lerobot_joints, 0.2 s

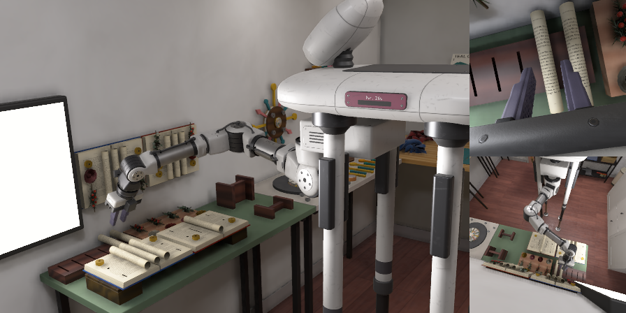R joints 17 101 -101 87 72 -71 -104, 866 244 129, 50 0 -86, -1 -100 0, 30. Torso joints 549. Base. Camera -456 1153 723, 64 -73 -25, -76 -65 -5
{"j1.pos": 17.4, "j2.pos": 101.0, "j3.pos": -100.5, "j4.pos": 87.5, "j5.pos": 72.0, "j6.pos": -70.7, "j7.pos": -103.8, "grip.pos": 28, "t1.pos": 549.4, "forward.pos": 0.0, "left.pos": 0.0, "turn_left.pos": 0.0}

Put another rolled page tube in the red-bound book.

{"j1.pos": 16.8, "j2.pos": 99.5, "j3.pos": -101.3, "j4.pos": 86.0, "j5.pos": 70.9, "j6.pos": -69.5, "j7.pos": -104.6, "grip.pos": 28, "t1.pos": 549.4, "forward.pos": -0.2, "left.pos": 0.0, "turn_left.pos": 0.0}
